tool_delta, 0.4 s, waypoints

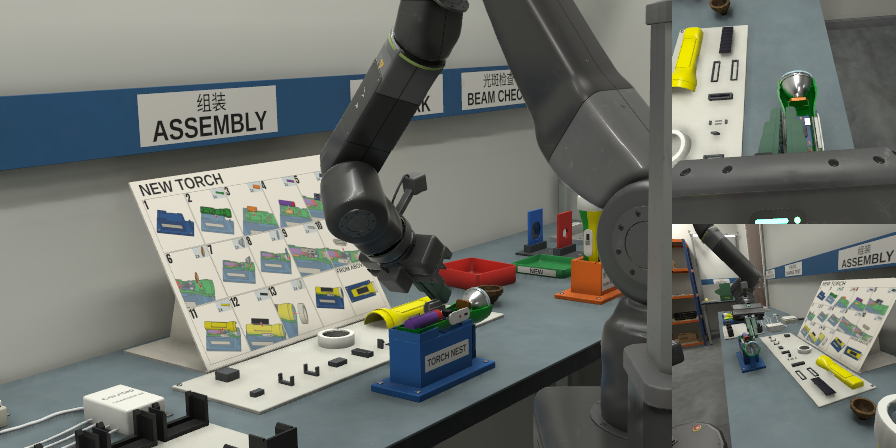R 129 330 1373, 51 66 56, 75 -3 -66, 4. Base. Camera 1240, -1 16 99, 100 4 0

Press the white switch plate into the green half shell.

R496500504500500500496
